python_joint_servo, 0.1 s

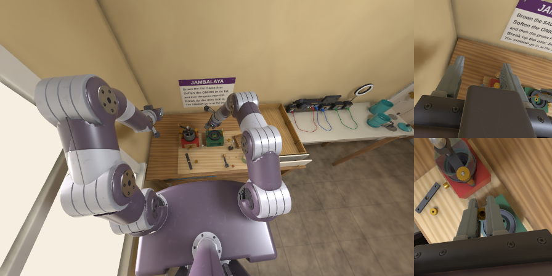R joints -3 56 24 68 61 30 66, 576 -62 1072, 22 45 -87, 90 -44 0, 15. L joints 3 10 28 119 0 -32 0, 536 216 1297, 82 5 -57, 6 -100 0, 60. Torso joints 979. Base. Camera 12 -6 1840, 52 -5 -85, -10 -100 0
right.servo_j([-0.058, 0.985, 0.427, 1.183, 1.067, 0.517, 1.146])
right.gripper.move(0.015)
left.servo_j([0.056, 0.180, 0.487, 2.077, 0.002, -0.566, -0.002])
left.gripper.move(0.060)
torso.move(0.979)
base.move(0.000, 0.000, 0.000)

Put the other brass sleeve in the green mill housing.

right.servo_j([-0.056, 1.008, 0.430, 1.163, 1.077, 0.515, 1.134])
right.gripper.move(0.007)
